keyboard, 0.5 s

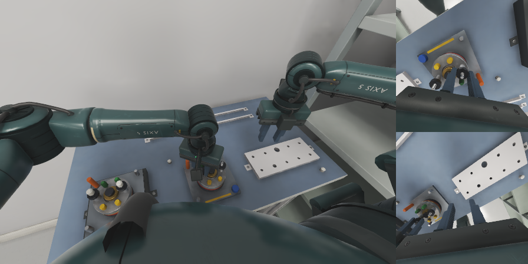R 214 361 305, 0 100 0, 100 0 -4, 35. L 10 443 241, 1 100 0, -93 1 36, 26. Base. Camera 531, 0 74 67, 100 0 0

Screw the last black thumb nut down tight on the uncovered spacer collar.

L> e55 x26
